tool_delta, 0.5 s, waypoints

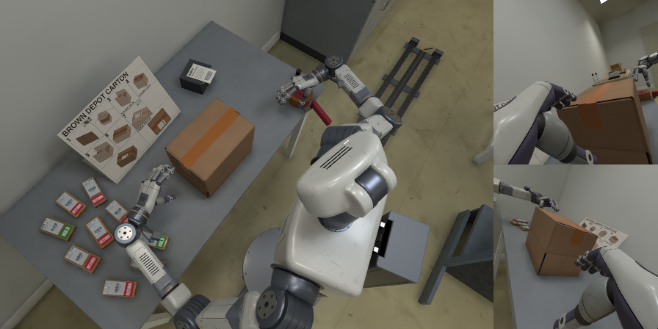R 215 1084 745, -41 81 -42, -83 -52 -18, 92, tips 15 -6 125, 21 100 126, 4 100 125, -12 101 122, -28 100 105. L -227 1028 370, 50 62 60, -2 70 -71, 92, tips 15 7 124, 21 -101 126, 4 -100 125, -13 -101 122, -28 -101 104. Base. Camera 1227, 3 92 40, 100 -3 0

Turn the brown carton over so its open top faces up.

R484635572450537525499t500500500i500499500m500500500r500500500l500500500 L488507539545517467499t500500500i500501500m500500500r500500500l500499499 B500500500
